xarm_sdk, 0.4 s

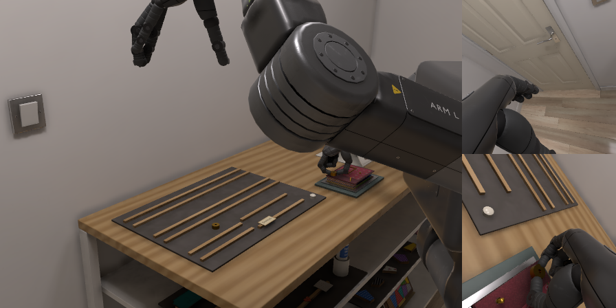R 129 -678 37, 0 0 -100, 100 -8 0, 6, tips 18 32 107, 18 61 109, 6 44 69, -10 41 62, -21 40 56. L 466 81 531, 0 0 -100, -100 0 0, 96, tips 15 12 123, 21 -106 124, 4 -106 125, -13 -107 122, -28 -104 102. Base. Camera 331 787 646, 8 -93 -35, -100 -9 0
right.set_servo_cartesian([129.3, -678.2, 36.9, 179.7, 0.1, 85.6])
right.set_gripper_position(53)
right.move_thumb(17.6, 31.6, 107.1)
right.move_index(18.1, 61.4, 109.0)
right.move_middle(6.3, 43.9, 69.2)
right.move_ring(-10.0, 41.2, 62.0)
right.move_little(-21.3, 40.2, 55.9)
left.set_servo_cartesian([465.5, 81.2, 531.1, 179.9, 0.0, -90.0])
left.set_gripper_position(850)
left.move_thumb(15.1, 12.0, 123.1)
left.move_index(21.1, -105.7, 124.2)
left.move_middle(4.0, -106.2, 125.3)
left.move_ring(-12.5, -106.9, 121.5)
left.move_little(-28.1, -104.4, 102.2)
base.move(0.0, 0.0, 0.0)

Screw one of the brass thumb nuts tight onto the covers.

right.set_servo_cartesian([129.6, -677.7, 36.8, 179.8, 0.1, 85.5])
right.set_gripper_position(99)
right.move_thumb(15.5, 28.5, 106.1)
right.move_index(20.7, 65.0, 107.9)
right.move_middle(6.3, 43.9, 69.3)
right.move_ring(-10.1, 41.2, 61.4)
right.move_little(-21.7, 40.2, 55.1)
left.set_servo_cartesian([465.6, 81.5, 531.1, 179.9, -0.1, -90.0])
base.move(0.1, 0.0, 0.0)
